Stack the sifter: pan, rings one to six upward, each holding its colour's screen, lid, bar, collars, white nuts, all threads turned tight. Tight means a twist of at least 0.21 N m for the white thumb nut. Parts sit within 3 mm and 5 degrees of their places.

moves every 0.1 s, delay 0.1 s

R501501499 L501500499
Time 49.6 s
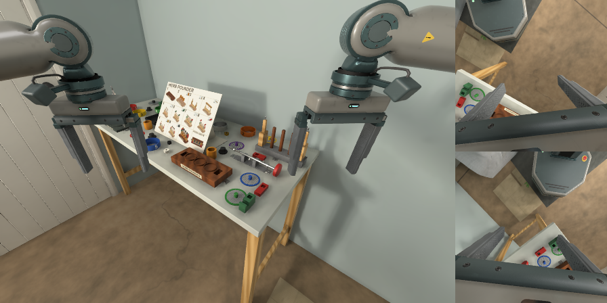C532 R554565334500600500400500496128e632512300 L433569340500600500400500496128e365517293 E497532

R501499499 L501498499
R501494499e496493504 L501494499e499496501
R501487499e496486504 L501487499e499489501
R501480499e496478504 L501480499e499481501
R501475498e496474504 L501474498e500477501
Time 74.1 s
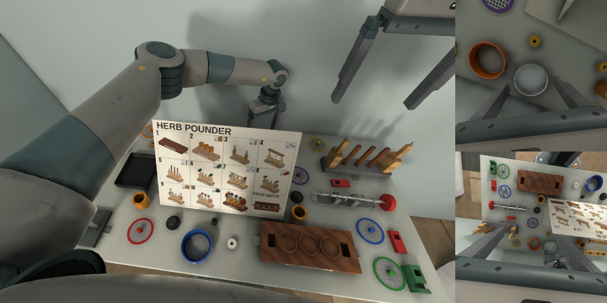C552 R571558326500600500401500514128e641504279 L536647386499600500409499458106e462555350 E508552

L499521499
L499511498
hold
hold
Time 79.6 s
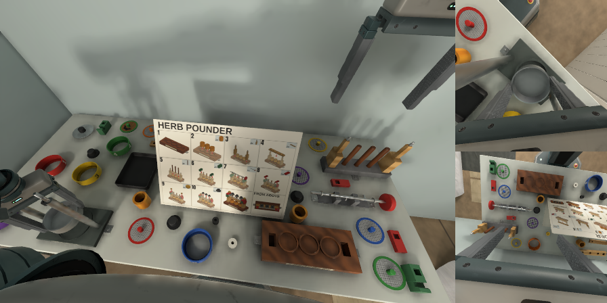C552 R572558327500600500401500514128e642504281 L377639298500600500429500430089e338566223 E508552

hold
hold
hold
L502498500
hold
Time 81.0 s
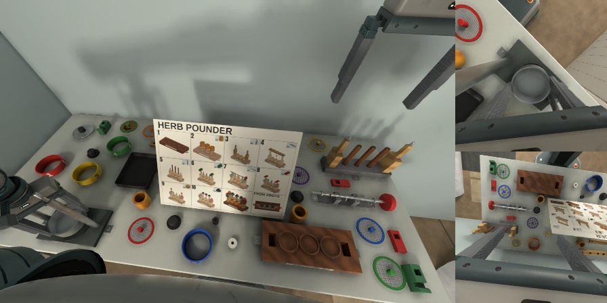C552 R572557327500600500401500514128e642504281 L378646296500600500429500430089e338567222 E508552

L501510499
hold
L500501499
hold
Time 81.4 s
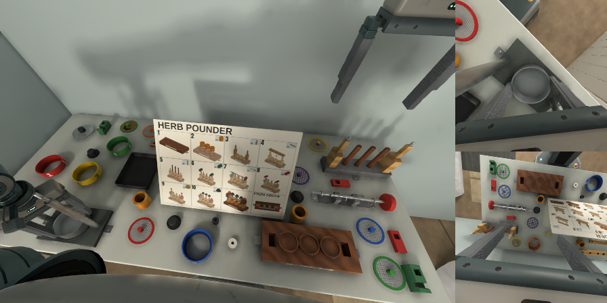C552 R572558327500600500401500514128e641504281 L378649296500600500429500430089e338567223 E508552

hold
hold
L501500499500500500514
hold
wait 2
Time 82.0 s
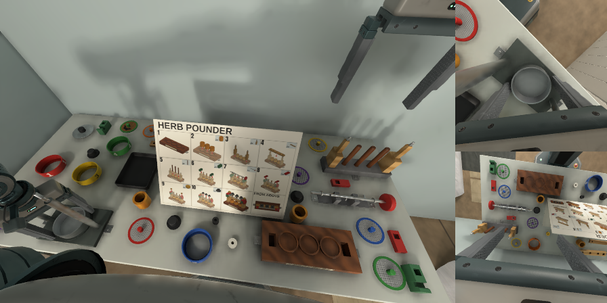C552 R572558327500600500401500514128e641504281 L378649296500600500429500430103e338567223 E508552

L500496499
L500484499
L501470501
L502460513500497500500e497498513
L504457527500495500500e493496530
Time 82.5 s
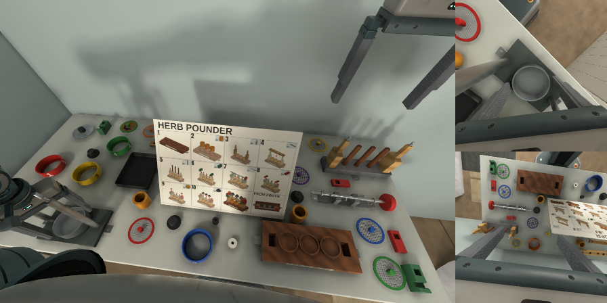C552 R572558327500600500401500514128e642504281 L378643297500600500429500430103e338566223 E508552

L506462543500493500500e490489550
L506469552500491500503e491484561
L503476558500490500500
L497481558500490500500
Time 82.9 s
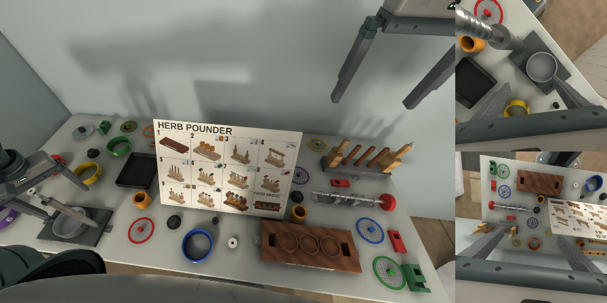C552 R572558327500600500401500514128e641504281 L379630312500600500436500423106e335561242 E508552

L486487556500490500500
L473493551501489500500
L460499543501489500500
L450505535501489500500
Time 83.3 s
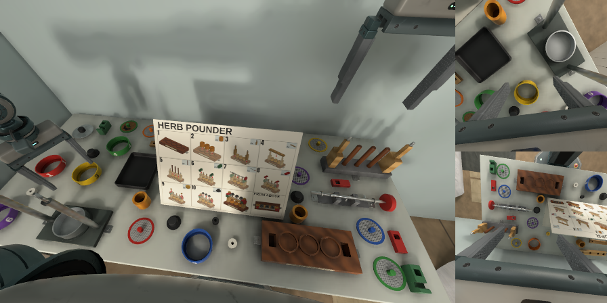C552 R572558327500600500401500514128e641504280 L373627332501600499446500416106e335555257 E508552

L444509527501489501500
L442512523501489501500
L441512521501490501500
L441513520501490501500
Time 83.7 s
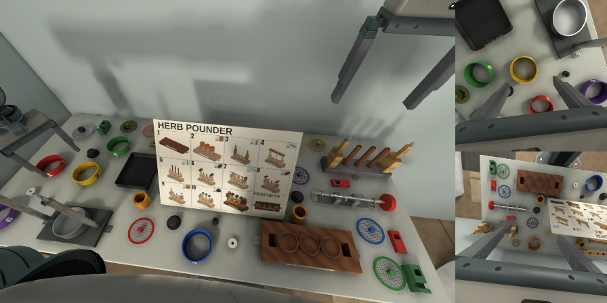C552 R572557327500600500401500514128e642504280 L354630342501600499458500409106e335554260 E508552

L442512519501490501500
L446512518501490501500
L454509515501492502500
L464507511500494502500
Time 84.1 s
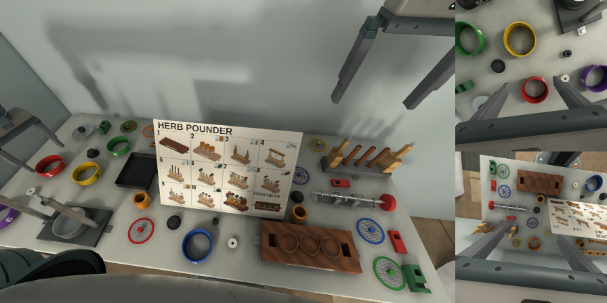C552 R572558327500600500401500514128e642504280 L335635350502600500470500405106e336552267 E508552

L478504505500496502500
L490501501
hold
L500498499501500500500
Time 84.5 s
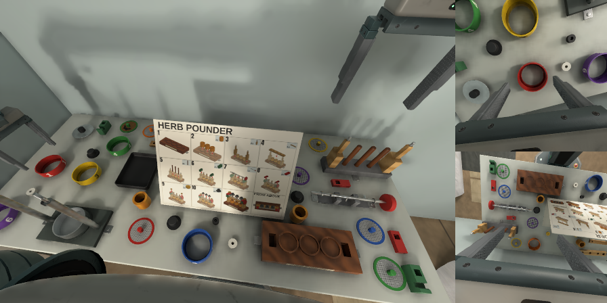C552 R572558327500600500401500514128e642504280 L327636352500600500474500403106e337552269 E508552

hold
hold
L501512497
L501526495
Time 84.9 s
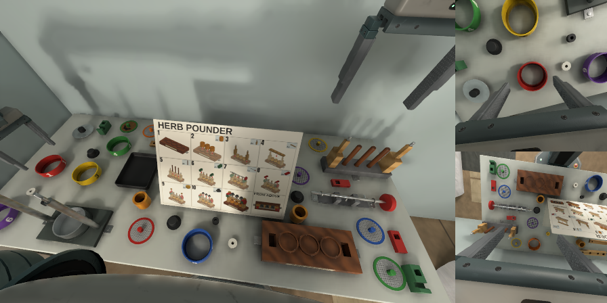C552 R572558327500600500401500514128e642504280 L327636352501600500474500403106e337552269 E508552

L501535495
L500535497
L500528499
L501521499
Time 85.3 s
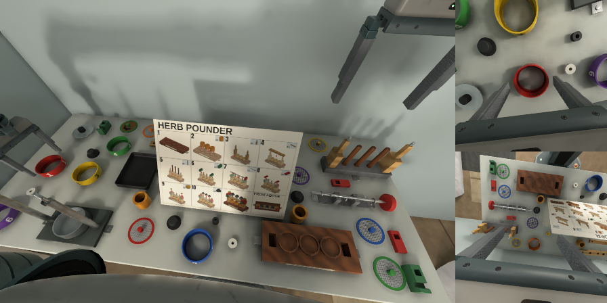C552 R572558327500600500401500514128e642504280 L327648351501600500474500403106e338553272 E508552

L501510499
hold
hold
L500499499500500500479
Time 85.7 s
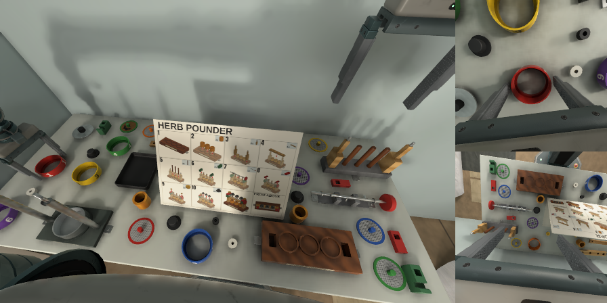C552 R572558327500600500401500514128e642504280 L327653351500600500474500403106e338553272 E508552

hold
L501499499
hold
L501499499500500500495
hold
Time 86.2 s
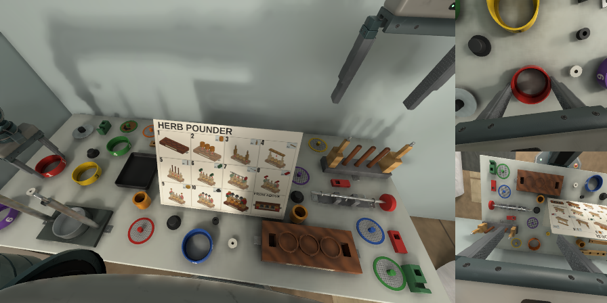C552 R572558327500600500401500514128e642504280 L327653351500600500474500403089e338553273 E508552

hold
L501485499500500501500
L502469499
L506451501
L512443502
L524444505
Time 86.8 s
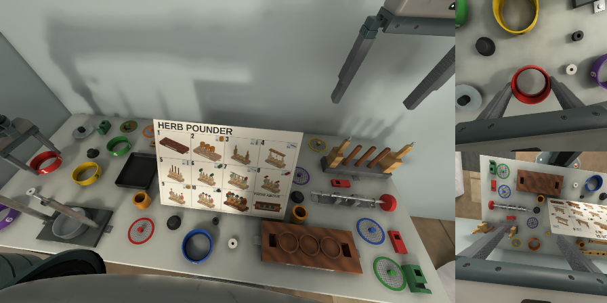C552 R572558327500600500401500514128e642504280 L328642352500600500474500403089e337552268 E508552

L537451509
L549463513
L556474515
L560482516
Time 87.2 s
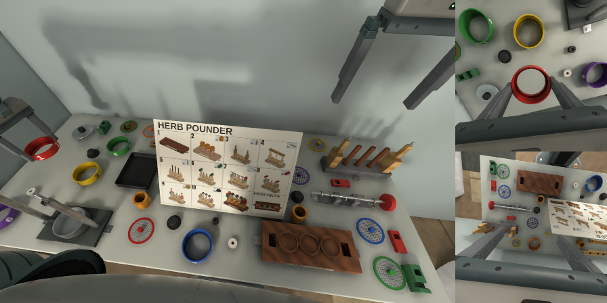C552 R572558327500600500401500514128e642504280 L341626355499600500474500403089e337550271 E508552

L562486516
Re499499501 L562488516e510489531
L562488516
L562487516
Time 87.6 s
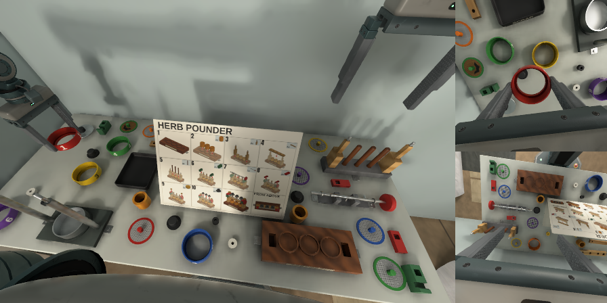C552 R572558327500600500401500514128e642504280 L362621361499600500474500403089e340547281 E508552

L562488515
L562488516
L562488516
L563488516e524486543
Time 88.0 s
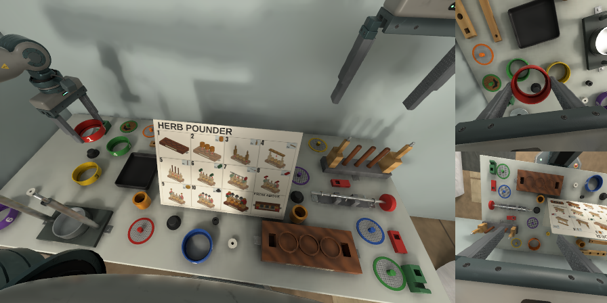C552 R572558327500600500401500514128e642504280 L384617367499600500474500403089e346544294 E508552

L562488516e526484542
L562488516
L562488516
L560488516
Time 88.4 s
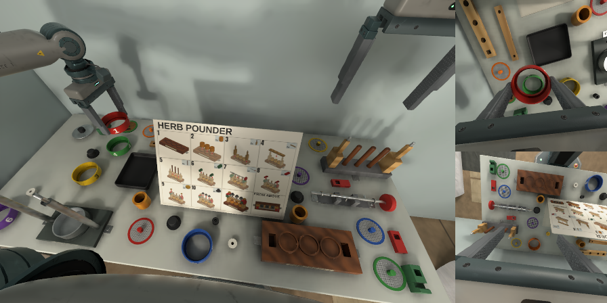C552 R572558327500600500401500514128e641504280 L406613373499600500474500403089e355539308 E508552

L556489515
L548490512
L538493509
L522495505
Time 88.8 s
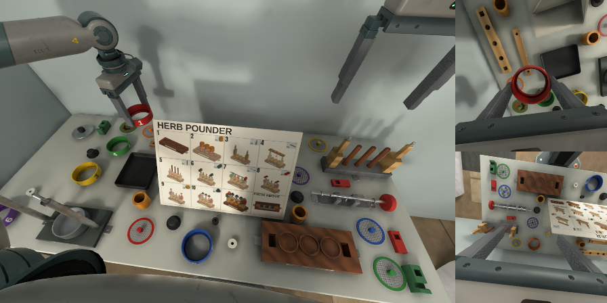C552 R572557327500600500401500514128e641504280 L425610379499600500474500403089e366536320 E508552

L510497501
L502498499
hold
hold
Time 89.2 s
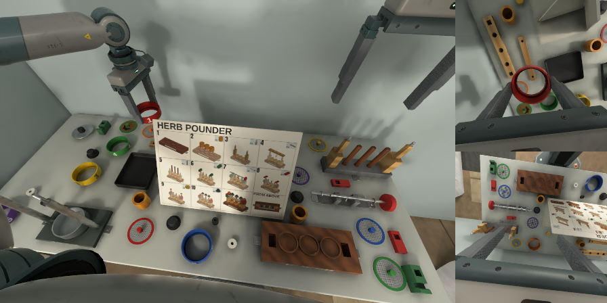C552 R572557326500600500401500514128e641504280 L429609380500600500474500403089e367536321 E508552

hold
hold
B500500503
B500501510
B500503522
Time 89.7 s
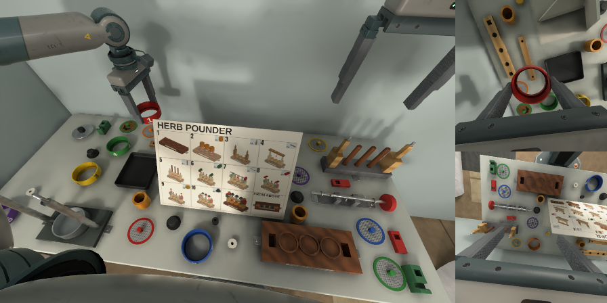C552 R572557327500600500401500514128e641504280 L429609380500600500474500403089e366536320 E508552

B501505533
B501506544
B501508553
B501509562
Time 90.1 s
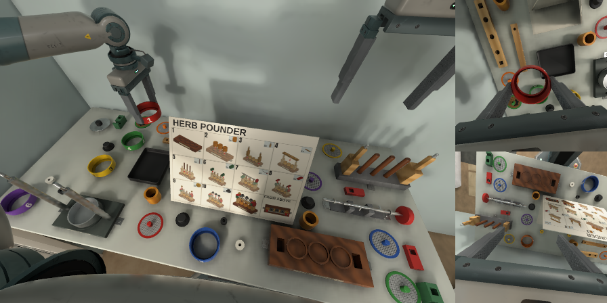C552 R572558327500600500401500514128e639504283 L429609380499600500474500403089e364536318 E508552

B501510569
B500510575
B500511578
B501511580
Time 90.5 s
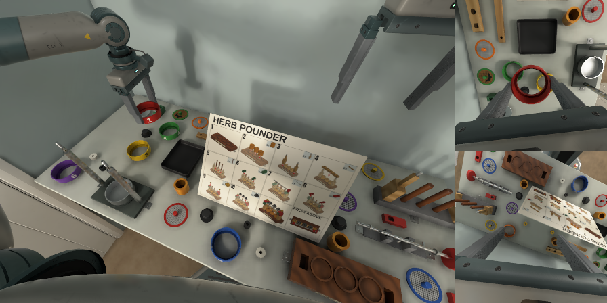C552 R572558326500600500401500514128e639504284 L429609379500600500474500403089e363536317 E508552

B501511580
B501511578
B501510575
B501509570
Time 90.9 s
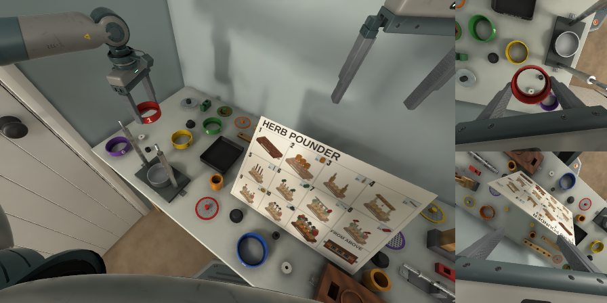C552 R572557326500600500401500514128e639504283 L429609379500600500474500403089e364536317 E508552

B501509563
B501508555
B500506546
B500505536
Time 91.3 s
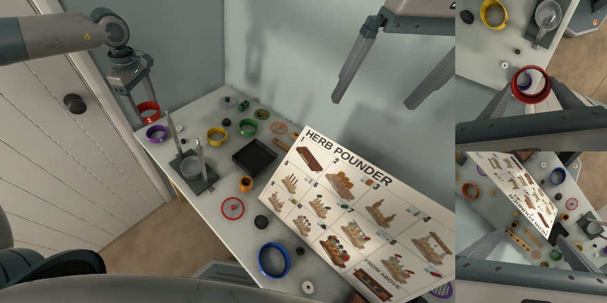C552 R572557326500600500401500514128e640504282 L429609379500600500474500403089e366536319 E508552

B500503524
B501502512
hold
hold
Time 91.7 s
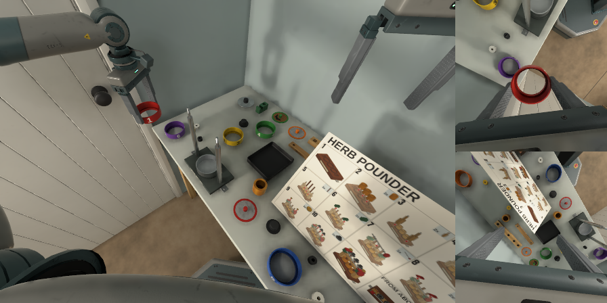C552 R572557326500600500401500514128e642504280 L429609380500600500474500403089e367536321 E508552

hold
hold
hold
hold
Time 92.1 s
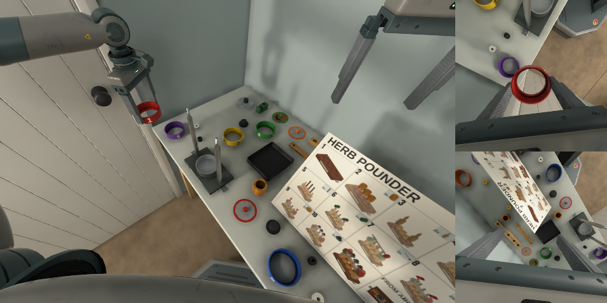C552 R572557326500600500401500514128e641504280 L429609380500600500474500403089e367536321 E508552

hold
R499501498500500500460 L502499497
R492512496500500500460 L510499487
R482525493500500500460 L520499474500499500500
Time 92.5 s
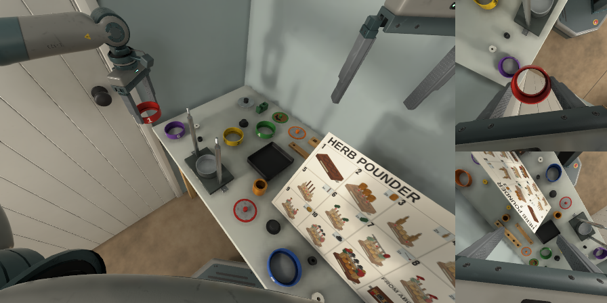C552 R571558326500600500401500514105e641504280 L429609379500600500474500403089e367536321 E508552

R472539489500501500460 L531498461
R465547487500501500460e487508525 L537499453500498500500
R462552486501501501478e483508528 L541499448
R461553486e479510532 L543499446499498499500
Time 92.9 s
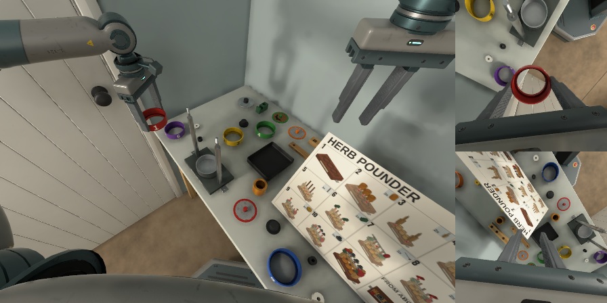C552 R561572323501600500401501515032e637506288 L440609366499600501476501403089e368535322 E508552

R461554485500501501500e477513535 L544499446499498499500
R461554486e472516539 L545501448
R461554486e469518540 L550505456499498500500
R461553486500501501500 L554511467
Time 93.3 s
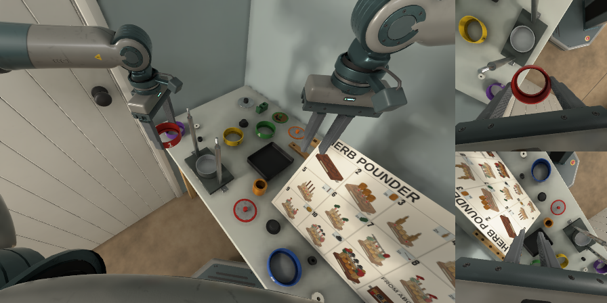C552 R548592319501600500401501516031e627511302 L455610348500600501478501403089e376532328 E508552

R461554486 L556519488499498500500e551503536
R461554486 L553527507e552511534
R461554486500501501500 L544536518500499499500e545519528
R461553485 L534543520e536526522
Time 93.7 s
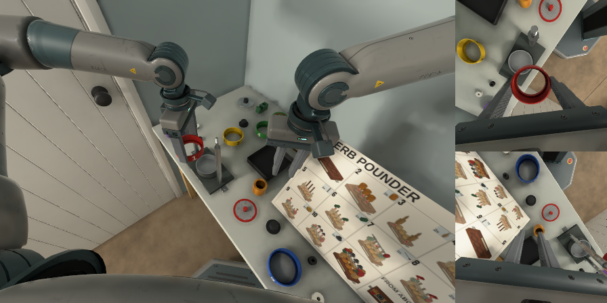C552 R533611314500600500402500517031e612520316 L474617344499600499480499402089e394535340 E508552

R461551485501501500500 L521542514501499499500
R463548486501501500500 L511535508
R469540489 L503522502
R477532491 L500510500
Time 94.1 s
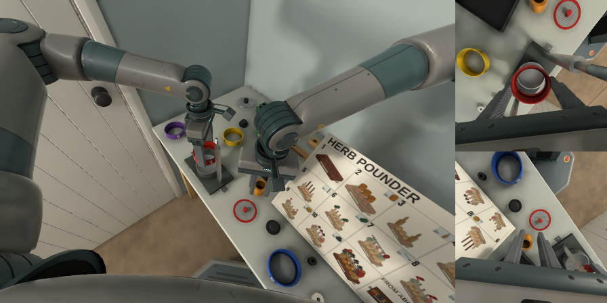C552 R520630309501600500402501519031e595533327 L482632349499600500481499402089e400543343 E508552

R487518494
R495508497
R499501499 L501499499
hold
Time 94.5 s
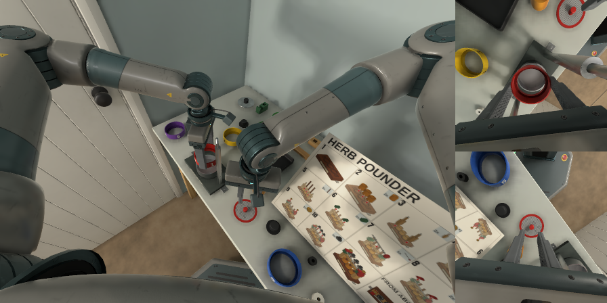C552 R515636308501600500402500519031e591538330 L482633349500600500481500402089e400544344 E508552

hold
hold
hold
R501499498
R502498498
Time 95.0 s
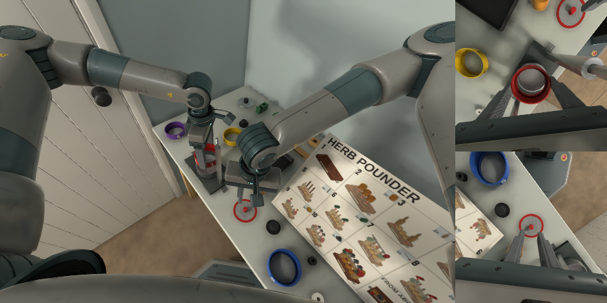C552 R515636308500600500402500519031e591538330 L482633349500600500481500402089e400544344 E508552

hold
hold
hold
R499514499e499510502 L499509497
R499529499e495523503 L499519496
